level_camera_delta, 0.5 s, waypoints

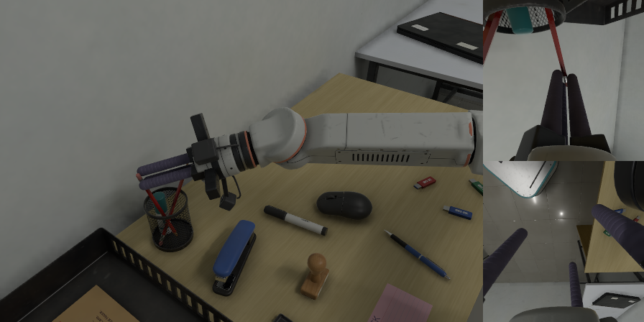R 569 376 418, 0 100 0, -100 0 -8, 116. L -180 437 514, -97 23 -8, 10 6 -99, 12. Camera 614, -3 62 78, 100 5 0

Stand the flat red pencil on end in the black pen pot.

R500500500500500500500 L504518502500500500499
